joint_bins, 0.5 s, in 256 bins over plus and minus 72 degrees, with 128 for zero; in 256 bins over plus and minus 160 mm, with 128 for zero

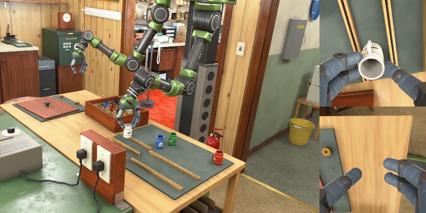R joints 30 19 104 27 -93 143, 555 -433 168, 0 0 -100, -96 -27 0, 30, tips 0 -24 146, 12 23 147, -12 23 147. L joints 15 18 94 14 -74 159, 618 341 97, 0 0 -100, 99 -11 0, 27, tips 0 22 145, 12 -23 146, -12 -21 147. Torso joints 693. Base. Camera 1301 1477 675, -57 -75 -34, -81 58 9

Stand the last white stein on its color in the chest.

128 128 128 128 128 128 60 128 128 128 128 128 128 128 128 128 119 129 139 133 114 124 25 128 128 128 128 128 128 128 128 128 128 128 128 128
